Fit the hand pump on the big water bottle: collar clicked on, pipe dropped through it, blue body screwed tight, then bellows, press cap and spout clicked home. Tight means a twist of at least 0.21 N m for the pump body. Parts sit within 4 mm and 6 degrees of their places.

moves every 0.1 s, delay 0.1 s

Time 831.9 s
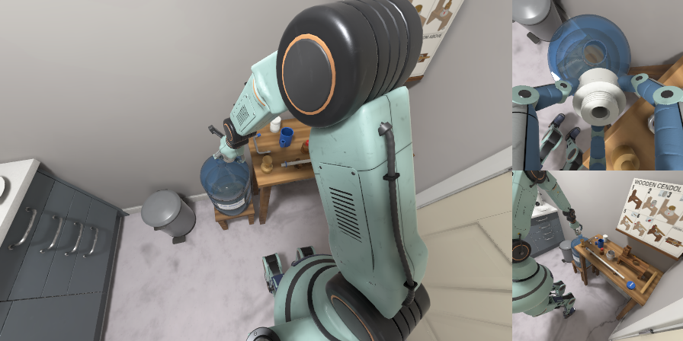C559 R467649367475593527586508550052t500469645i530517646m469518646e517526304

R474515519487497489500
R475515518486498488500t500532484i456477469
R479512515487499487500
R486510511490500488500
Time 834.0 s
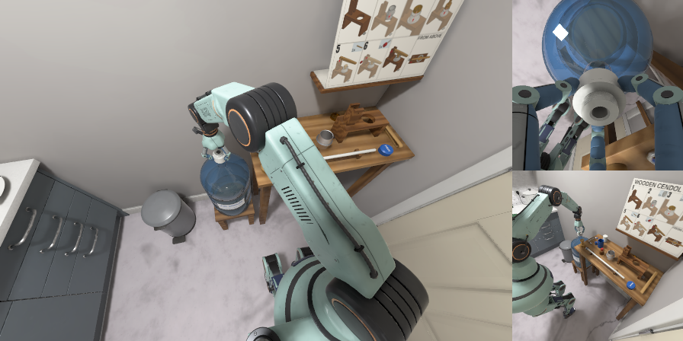C559 R455665375503600499586498552052t500469645i530517646m469518646e500556318

R500506500
R500506500
R500506501
R500506501
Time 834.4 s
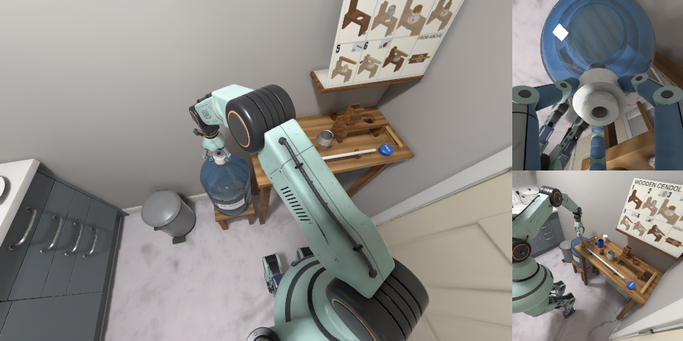C559 R455668375503600499586498552052t500469645i530517646m469518646e499558319

R500506500
R500506500
R500506501
R500506501
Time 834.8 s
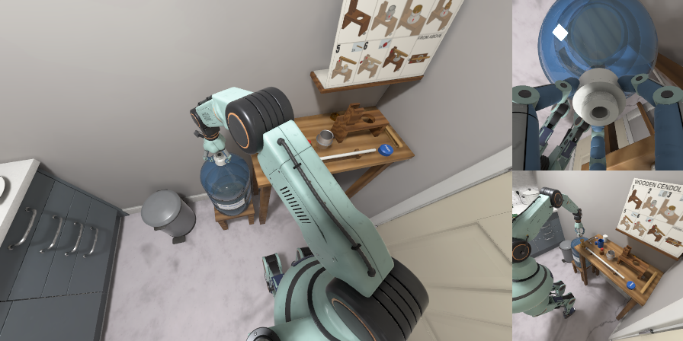C559 R455670375503600499586498552052t500469645i530517646m469518646e499559319

R500506501
R500507501
R500509500
R500511500
